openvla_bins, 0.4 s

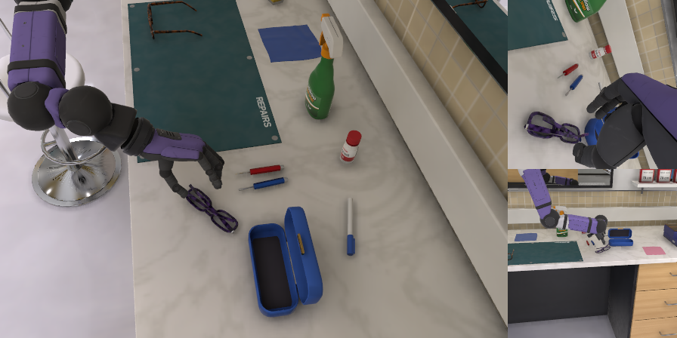R -103 28 769, 27 82 51, 91 -39 16, 45, tips 15 17 122, 21 77 123, 4 78 123, -12 78 120, -28 80 107. Base. Camera 721, 4 -59 -81

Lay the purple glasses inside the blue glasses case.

128 130 130 128 128 128 123 128 128 128 128 128 128 128 128 128 128 128 128 128 128 128 128 128 128
